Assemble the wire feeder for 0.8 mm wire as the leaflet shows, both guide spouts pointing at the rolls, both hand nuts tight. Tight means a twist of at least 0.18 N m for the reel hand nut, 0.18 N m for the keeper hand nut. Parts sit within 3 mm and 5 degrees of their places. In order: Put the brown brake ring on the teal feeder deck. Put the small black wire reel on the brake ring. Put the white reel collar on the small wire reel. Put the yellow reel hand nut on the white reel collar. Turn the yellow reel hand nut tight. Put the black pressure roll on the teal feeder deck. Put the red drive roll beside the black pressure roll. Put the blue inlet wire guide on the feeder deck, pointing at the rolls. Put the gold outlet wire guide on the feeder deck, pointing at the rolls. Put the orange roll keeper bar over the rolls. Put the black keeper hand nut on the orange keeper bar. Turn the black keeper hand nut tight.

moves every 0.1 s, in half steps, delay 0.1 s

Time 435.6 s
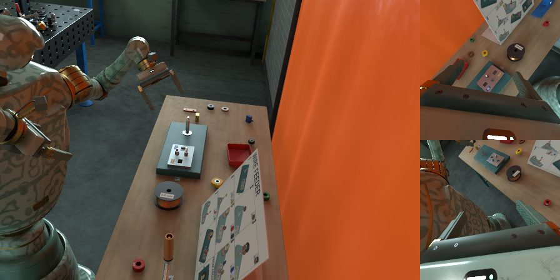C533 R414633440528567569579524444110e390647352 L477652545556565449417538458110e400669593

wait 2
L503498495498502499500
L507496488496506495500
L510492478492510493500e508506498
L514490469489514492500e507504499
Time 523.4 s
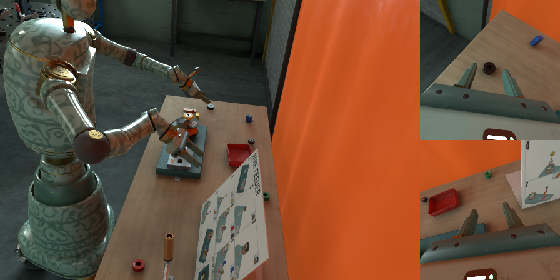C533 R509691514580559489486500401056e433646457 L518709668574563522528500404056e415672694

L528540506
L511530501
L500516500
L498506499
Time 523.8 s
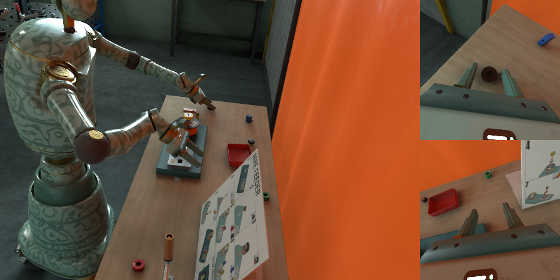C533 R509691514580559489486500401056e433646457 L524717670575563522528500404056e418674690

hold
L500498500500500500460
L500498500500500500460
L500498500500500500462
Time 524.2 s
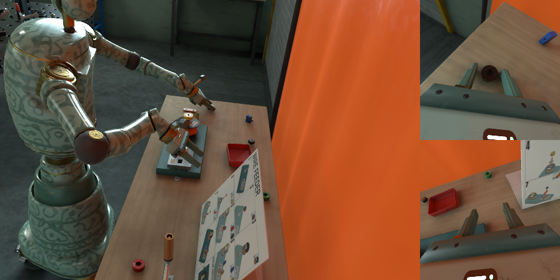C533 R509691514580559489486500401056e433646457 L524718670575563522528500404038e418674690

hold
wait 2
L492482498
L486462497
L483446498
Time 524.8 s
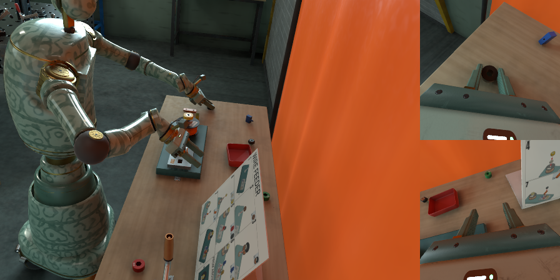C533 R509691514580559489486500401056e433646457 L524717670575563522528500404033e418674690

L480440498
L483448498
L488462498
L494480499
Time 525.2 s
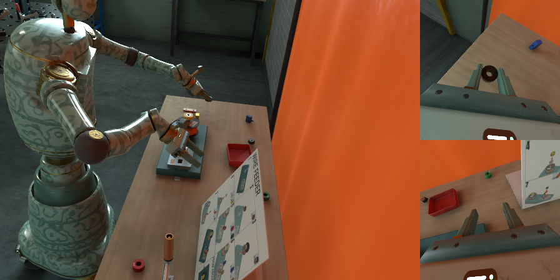C533 R509691514580559489486500401056e433646457 L520706669575563522528500404033e416670694

hold
hold
hold
B500501497
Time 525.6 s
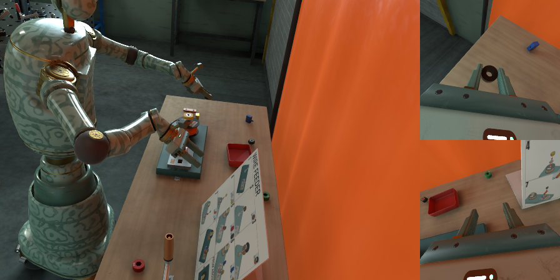C533 R509691514580559489486500401056e433646457 L519703669574563522528500404033e416669695

B502501485
B505500469
R501500498 B507500454
B508501443
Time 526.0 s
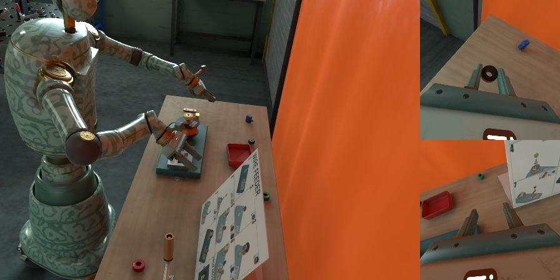C533 R506691505579559484480500402056e428646454 L526703659576563517522500402033e423669693

B510501435
B510501432
B510500434
B509500441
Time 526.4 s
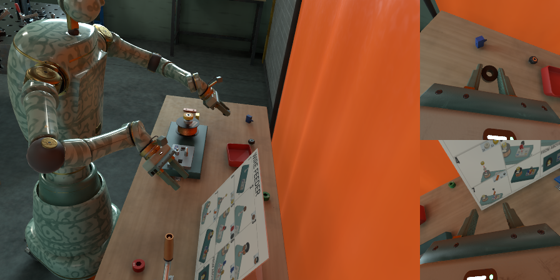C533 R493691479574559469461500408056e407646444 L543703625578563502502500400033e447669679

B507501450
B505501463
B503500479
hold
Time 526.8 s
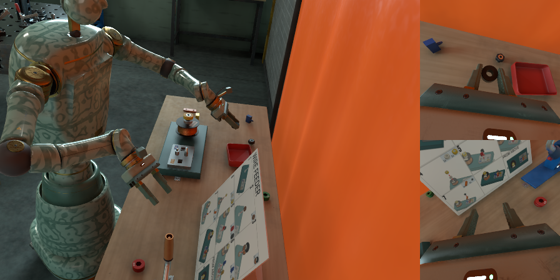C533 R481691462569559459449500414056e389646439 L550703600577563491489500401033e465669665

hold
hold
hold
hold
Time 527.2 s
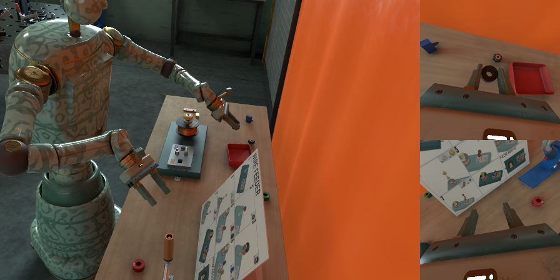C533 R480691461569559458448500414056e388646439 L550703599577563491488500401033e466669664

L496474498
L492448493
L473438474500502500500
L451444451
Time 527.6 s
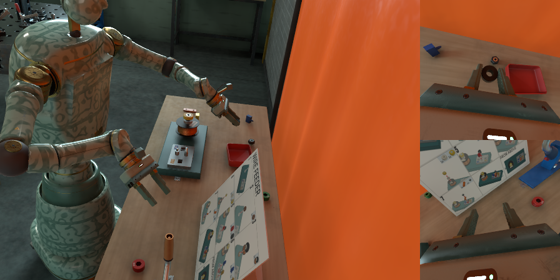C533 R481691461569559458448500414056e388646439 L549696598577563491488500401033e467668664

L437462432500502500500
L430484423500502500500
L425494421500502500500
L425494421500504500500
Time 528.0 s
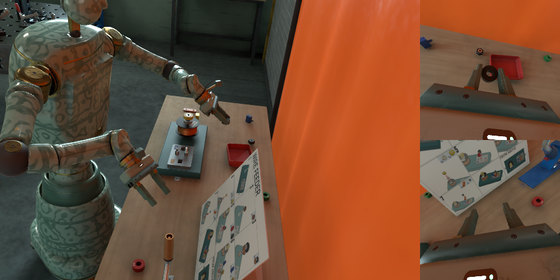C533 R480691461569559458448500414056e388646439 L535690583577563490486500401033e469669658

L425494421
L425494421499504502500
L426494422
L426494423500502500500
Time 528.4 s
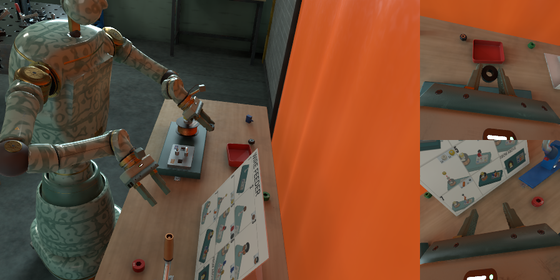C533 R480691461569559458448500414056e388646439 L518688566576563487484500401033e470675644

L425494421500504500500
L429498425
L446516444
L464532465498502499500
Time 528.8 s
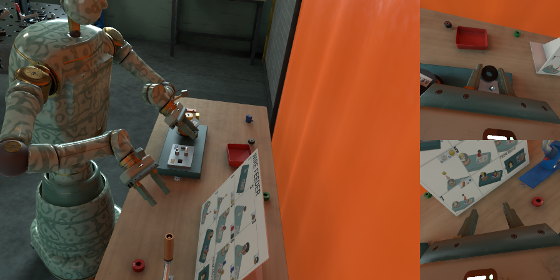C533 R480691461569559458448500414056e388646439 L503688549576563486482500402033e466682625

L484532484
L495524497
L500512500
hold
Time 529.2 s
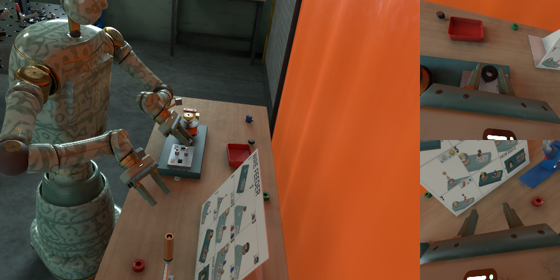C533 R481691461569559458448500414056e388646439 L499695546576563485481499402033e464684622

hold
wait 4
L498498499
hold
L498498499
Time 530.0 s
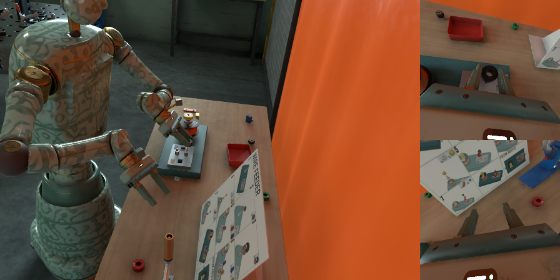C533 R480691461569559458448500414056e388646439 L500695545576563485481499402033e464684622

hold
hold
L494512499
L492524498502500501500
L495526497
